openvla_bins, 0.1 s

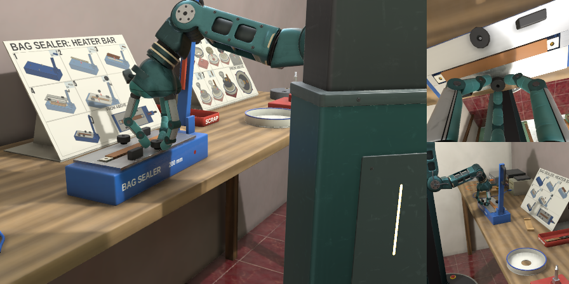R -111 -3 955, 0 96 27, 97 -7 24, 28, tips 0 -22 151, 19 11 151, -19 11 152. Base. Camera 326, 0 -97 -26

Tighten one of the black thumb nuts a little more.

128 128 128 128 96 120 53 128 128 129 128 128 128 128 128 128 128 128 128
